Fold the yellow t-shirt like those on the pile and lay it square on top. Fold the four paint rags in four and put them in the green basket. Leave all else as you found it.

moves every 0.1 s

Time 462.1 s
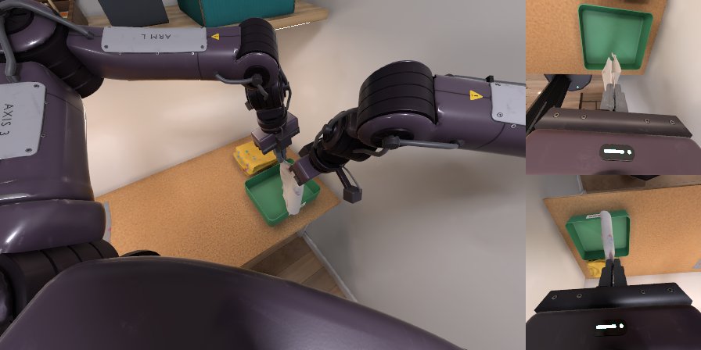C553 R530597323481594529415499448003e608524274 L519597340522597502583480551002e430521321

hold
hold
hold
hold
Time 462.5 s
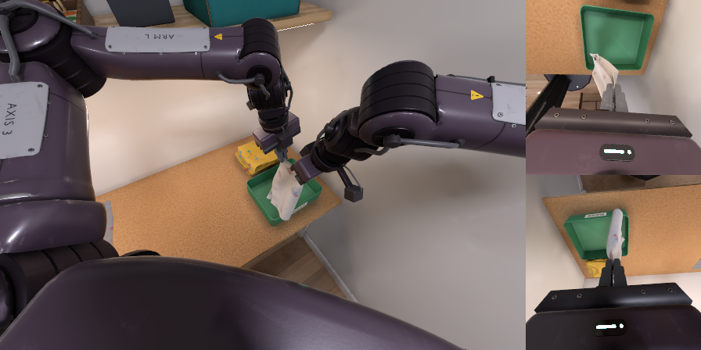C553 R531597324482594529415500448003e611524275 L521597341523597502583480551002e433522322

hold
hold
hold
hold
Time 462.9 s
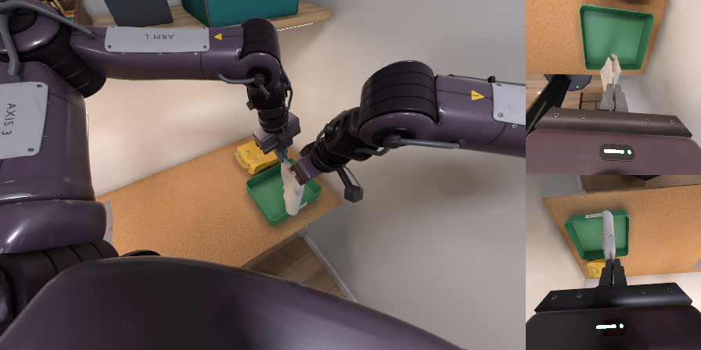C553 R531597324482594529415500448003e611524275 L521597341523597502583479551002e433522322

hold
hold
hold
hold
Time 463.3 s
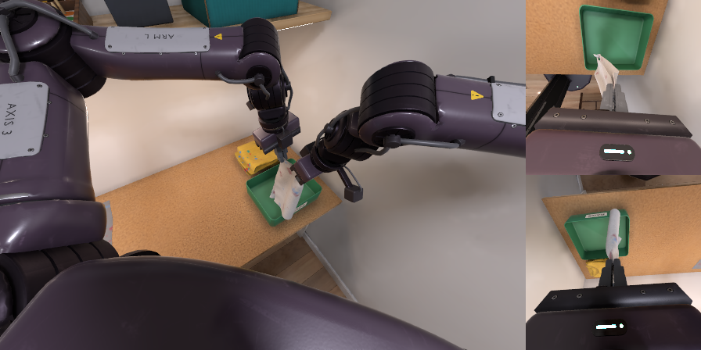C553 R531597324482594529415500448003e610524275 L521597341523597502583480551002e433522322

hold
hold
hold
hold
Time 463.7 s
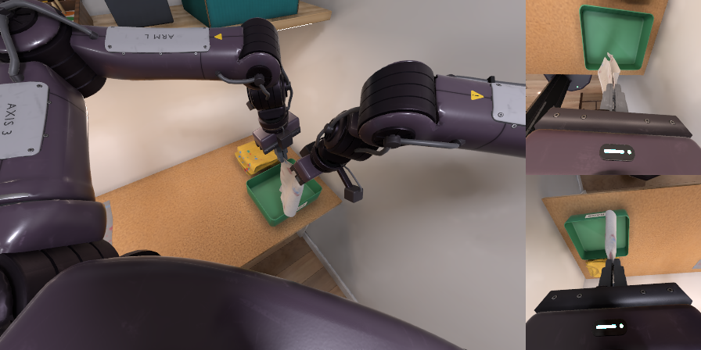C553 R531597324482594529415500448003e611524275 L521597341523597502583480551002e433522322

hold
hold
hold
hold
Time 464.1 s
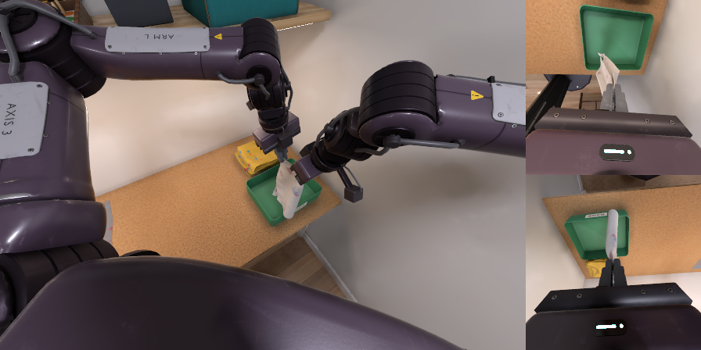C553 R531597324482594529415500448003e611524275 L521597341523597502583480551002e433522322

hold
hold
hold
hold
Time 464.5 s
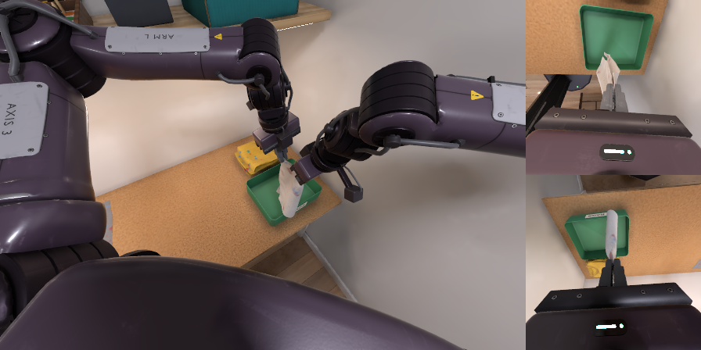C553 R531597324482594529415500448003e611524275 L521597341523597502583480551002e433522322

hold
hold
hold
hold
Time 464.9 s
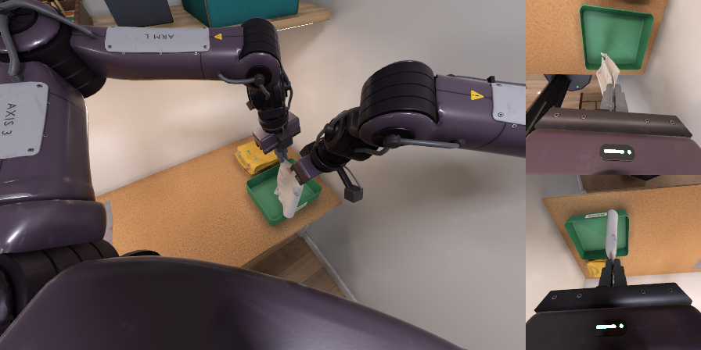C553 R531597324482594529415500448003e611524275 L521597341523597502583480551002e433522322

hold
hold
hold
hold
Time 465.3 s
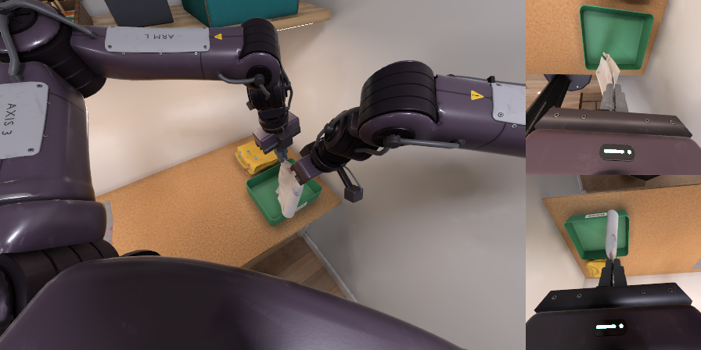C553 R531597324482594529415500448003e611524275 L521597341523597502583480551002e433522322

hold
hold
hold
hold
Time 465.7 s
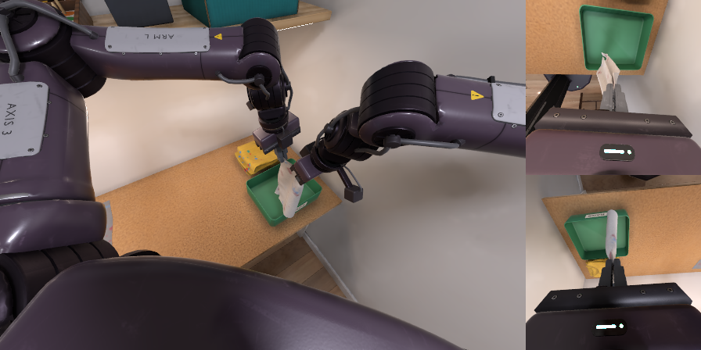C553 R531597324482594529415500448003e611524275 L521597341523597502583480551002e433522322

hold
hold
hold
hold
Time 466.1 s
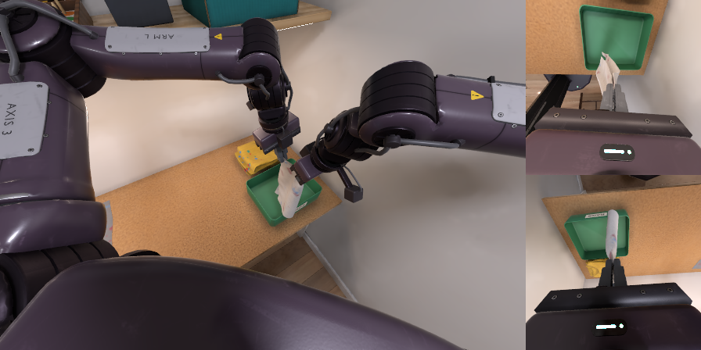C553 R531597324482594529415500448003e611524275 L521597341523597502583480551002e433522322

hold
hold
hold
hold
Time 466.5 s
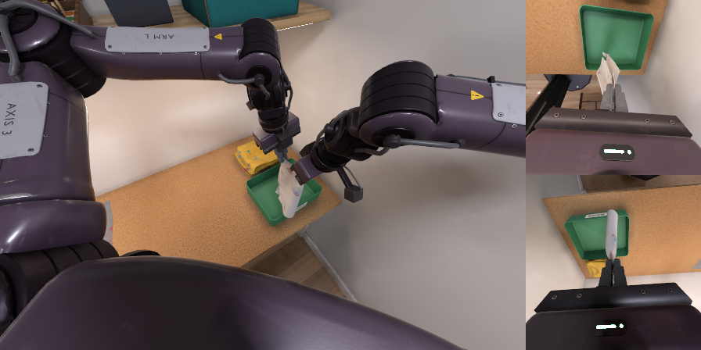C553 R531597324482594529415500448003e611524275 L521597341523597502583480551002e433522322

hold
hold
hold
R498500500 L498500500
R496500502 L496500502
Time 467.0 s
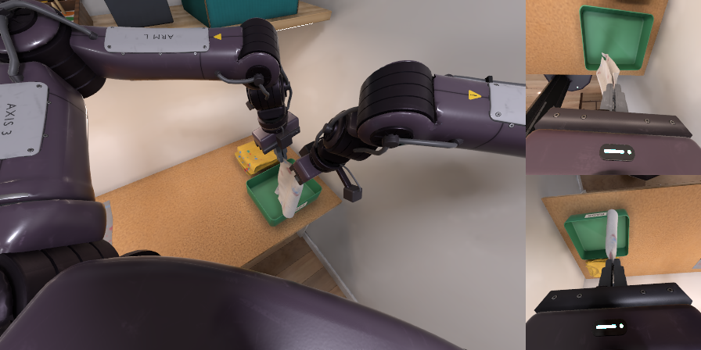C553 R530597324482594529415500448003e610524275 L520597341523597502583480551002e432522322

R493499504 L493499504
R490499507500501500500 L490499506500501500500
R487500509 L488499509
R485500511 L486500511500501500500
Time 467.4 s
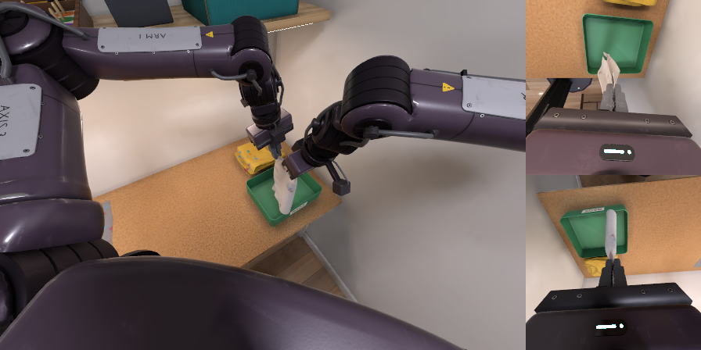C553 R527597327482594529414500449003e606524279 L517597344523597501584480551002e430522322

R483500512500501500500 L484500512501501500500
R483501512 L484501511501501500500
R484504511501501500500 L485504510
R486508510 L486508510500501500500
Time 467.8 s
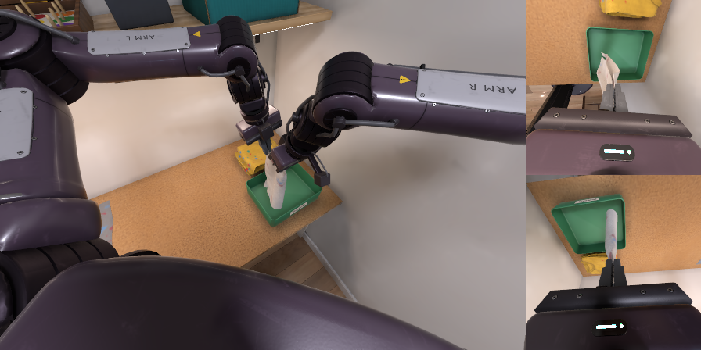C553 R519598333483594530414500450003e599524284 L510598350523597502584479550002e425523320

R488515508 L487514509
R490520507e486507510 L489520507
R494522504500500500500 L494523504
R498522502 L499523502
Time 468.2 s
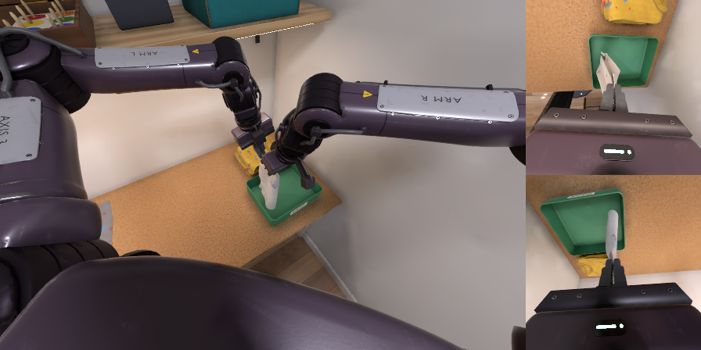C553 R515608337483594530413500450003e594527288 L505608354523597501585479549002e423528321

R503523501 L503523501
R506523501 L506523501e507507505
R508522502 L507522502
R508521503 L508520502
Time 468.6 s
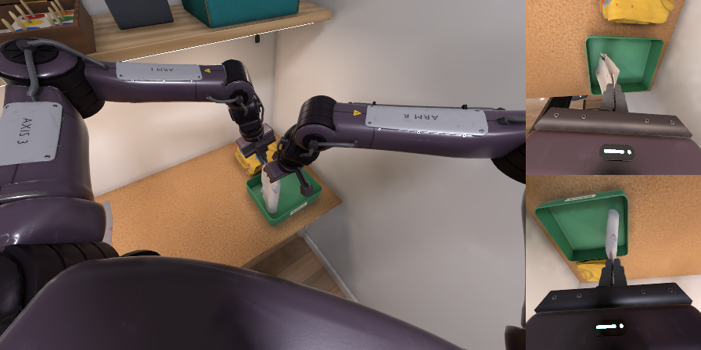C553 R517618338483594530413500450003e594533290 L507618355523597501585479549002e425531323

R510519504 L510518504
R511517505501500499500 L511517505501500499500
R514515506e504506499 L514516507
R516514507501500499500e505505498 L515515508
